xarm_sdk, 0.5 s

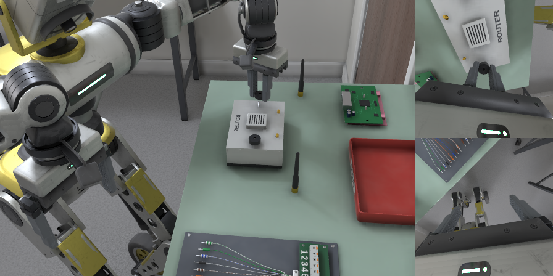R 301 -221 213, 0 0 -100, 0 -100 0, 110. L 308 299 96, 0 0 -100, -100 4 0, 23. Base. Camera 733 -459 725, -46 60 -66, 82 56 -7
right.set_servo_cartesian([300.9, -221.0, 212.8, -180.0, 0.0, 0.0])
right.set_gripper_position(850)
left.set_servo_cartesian([308.2, 299.2, 95.8, -179.7, -0.2, -92.4])
left.set_gripper_position(180)
base.move(0.0, 0.0, 0.0)

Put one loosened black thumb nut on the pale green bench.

right.set_servo_cartesian([301.0, -221.0, 212.6, -180.0, 0.0, 0.0])
left.set_servo_cartesian([371.6, 298.2, 91.5, -179.7, 0.1, -150.6])
left.set_gripper_position(135)
base.move(0.0, -0.1, 0.0)
